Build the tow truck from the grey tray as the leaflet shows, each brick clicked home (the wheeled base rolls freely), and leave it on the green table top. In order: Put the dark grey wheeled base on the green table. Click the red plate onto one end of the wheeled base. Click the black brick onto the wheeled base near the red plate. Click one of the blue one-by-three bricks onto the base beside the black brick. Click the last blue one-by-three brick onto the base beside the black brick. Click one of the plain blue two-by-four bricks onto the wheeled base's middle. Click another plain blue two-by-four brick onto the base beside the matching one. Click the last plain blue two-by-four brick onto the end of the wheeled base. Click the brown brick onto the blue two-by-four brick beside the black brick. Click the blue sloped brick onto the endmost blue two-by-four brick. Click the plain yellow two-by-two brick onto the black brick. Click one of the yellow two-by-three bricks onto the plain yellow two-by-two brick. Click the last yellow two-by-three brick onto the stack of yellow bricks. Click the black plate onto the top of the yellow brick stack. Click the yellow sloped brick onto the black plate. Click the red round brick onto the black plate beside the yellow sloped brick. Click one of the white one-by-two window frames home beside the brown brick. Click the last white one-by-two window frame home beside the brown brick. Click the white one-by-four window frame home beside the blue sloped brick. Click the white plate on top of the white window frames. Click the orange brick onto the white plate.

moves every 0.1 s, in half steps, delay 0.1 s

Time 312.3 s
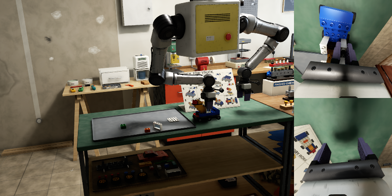C515 R659628700500600500523500403077e712520703 L592631667500600500524500403020e512573670

L500492500
L500478500
L500458500
L500436500
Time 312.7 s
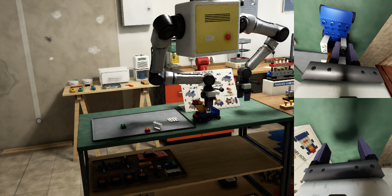C515 R659628700500600500523500403077e712520703 L592629667500600500523500403020e511573671

L491430497500492500500
L474440490500480500500
L457458482500470500507e458500488
L448478481500464500500
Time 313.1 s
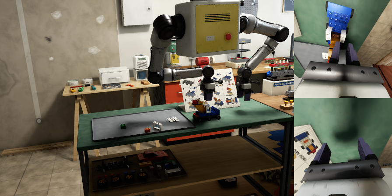C515 R659628700500600500523500403077e712520703 L590616666500600500530500405020e508571672

L444494482501462502500
L445500480501462502500
L447502477500462500500
L447502479500462500500
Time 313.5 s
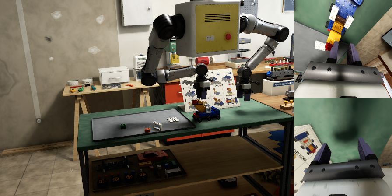C515 R659628700500600500523500403077e712520703 L579613662500600500554500416027e498573666

L445504480500462500500
L445508480500462500500
L445512480500460500500
L445516480498462501500e447500448
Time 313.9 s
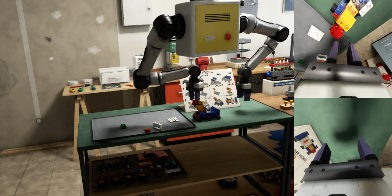C515 R659628700500600500523500403077e712520703 L567614658500600500576500435027e486575655

L447520479498462501500e449496445
L446520482500462500500e449494441
L447520479500462500500e451492438
L445520480500462500500e453490437
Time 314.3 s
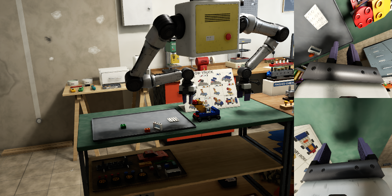C515 R659628700500600500523500403077e712520703 L556617654500600500591500459027e475574642

L445520480500462500500e455486437
L445520480500462500500e457482438
L447520479500462500500
L447520479501462502500
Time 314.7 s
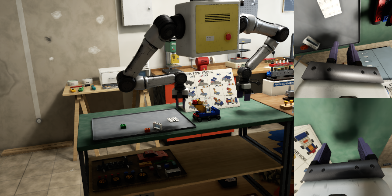C515 R659628700500600500523500403077e712520703 L544622649500600500599500486027e465572629

L445520480501462502500
L445520480500462500500
L445520480500462500500
L447520479500462500500
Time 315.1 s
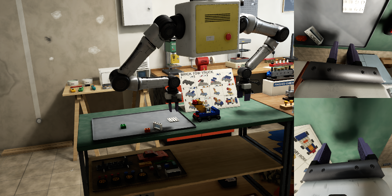C515 R659628700500600500523500403077e712520703 L533626645500600500599500514027e457567616

L448520481500462500500e471466455
L446518482500462500500e472464459
L446518482500462500500e476464457
L447520479500464500500e480468458
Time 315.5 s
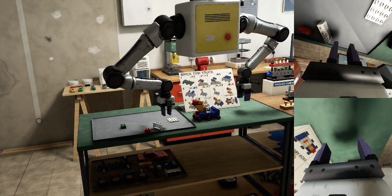C515 R659628700500600500523500403077e712520703 L521630641500600500591500542027e452560606

L452520482500466500500e482470464
L460520486500472500500e487478473
L472516490500480500500
L483516493500488500500
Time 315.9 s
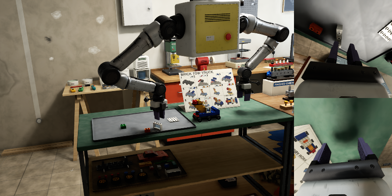C515 R659628700500600500523500403077e712520703 L511634637500600499578500563027e448554598

L492512496
hold
hold
hold
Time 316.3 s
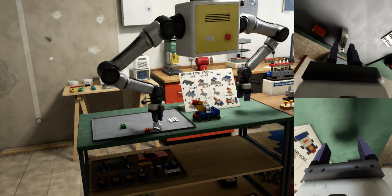C515 R659628700500600500523500403077e712520703 L509637636500600499575500567027e448553596

L498514501
L498528501
L500526500
L500516500502498499500
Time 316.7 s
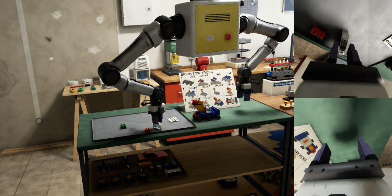C515 R659628700500600500523500403077e712520703 L508640636500600499575500567027e448554597

L500514500
L500514500
hold
hold
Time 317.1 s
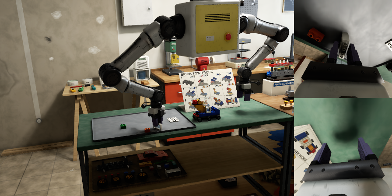C515 R659628700500600500523500403077e712520703 L508643636500600500574500567027e450556597

L500500500500500500473
hold
L500500500
hold
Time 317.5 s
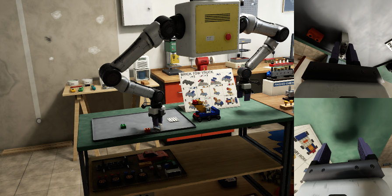C515 R659628700500600500523500403077e712520703 L509643636500600500574500567017e450556597

hold
hold
L500498500
L503486501
L509472503500502500500
